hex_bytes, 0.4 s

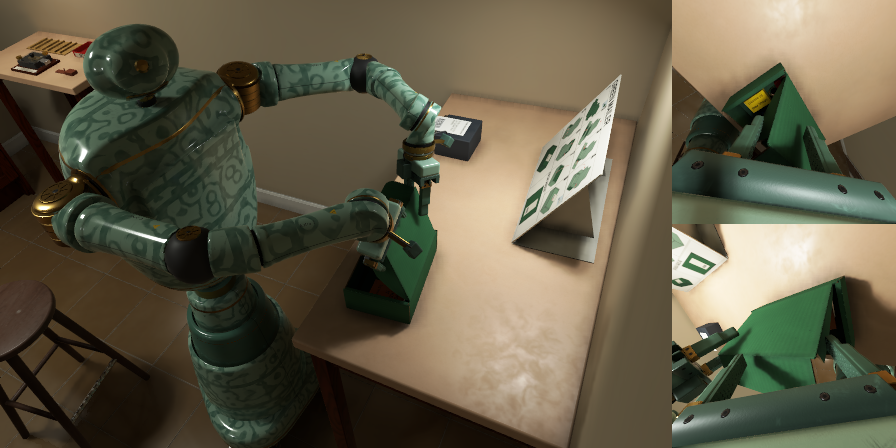R 21 776 735, 20 85 49, -44 53 -72, 110. L 88 799 866, -7 97 -23, 38 -19 -90, 57. Base. Camera 983, -8 69 71, 99 12 0

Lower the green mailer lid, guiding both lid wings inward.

7BE8468568107F57CB0007DE7DB80D8008008007CE800800800
